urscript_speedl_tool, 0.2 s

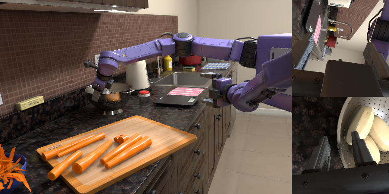R -242 284 1111, -40 78 47, 29 -38 88, 40. L 217 239 943, -41 5 91, -5 -100 3, 94. Camera 402, -2 27 96, 100 6 0

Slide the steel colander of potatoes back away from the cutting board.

speedl(in_tool([0.002, -0.001, 0.001, 0.00, 0.00, 0.00]), a=5) # right
rq_move(124) # right
speedl(in_tool([0.000, 0.000, 0.000, 0.00, 0.00, 0.00]), a=5) # left
rq_move(0) # left
